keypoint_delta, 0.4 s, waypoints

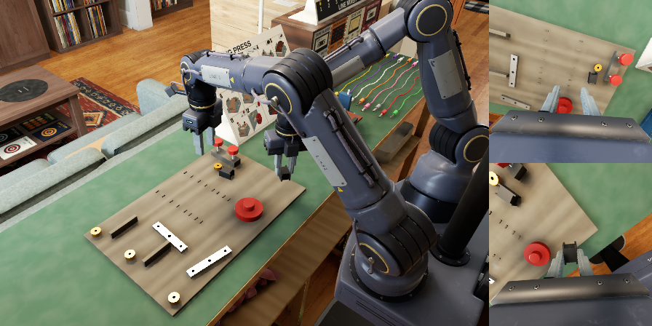R 113 661 778, 0 100 0, 98 0 22, 25. L -97 605 807, 0 100 0, 50 0 87, 39. Base. Camera 773, 1 64 77, 100 -1 0

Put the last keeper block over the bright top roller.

R541441550528499497472499503 L544561554501500499502499499 B500500500
